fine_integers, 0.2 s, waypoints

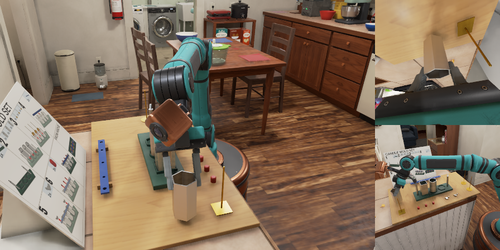R 1008 -105 120, 55 10 -83, -18 98 0, 52. Base. Camera 1549 -105 537, -89 1 -45, 2 100 -1
100832,-10519,11973,-2289,25453,722,5181,0,0,0

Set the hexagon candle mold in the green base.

98648,-15224,15018,-2397,25362,752,4377,15,1,1
